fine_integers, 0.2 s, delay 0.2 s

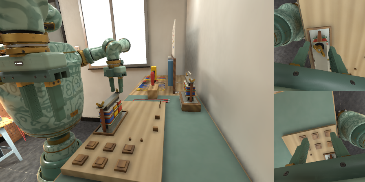R 421 -365 236, 0 0 -100, -100 0 0, 49. L 400 53 162, 0 0 -100, 95 -32 0, 44. Base. Camera 665 -562 348, -24 93 -29, 97 23 -7
42096,-36533,23567,-22245,22167,40,4926,40047,5271,16237,25490,18311,-5,4380,0,0,0

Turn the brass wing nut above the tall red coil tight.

42091,-36546,23571,-22242,22165,39,4926,40048,5297,16288,16455,26732,22,1680,-2,-8,0
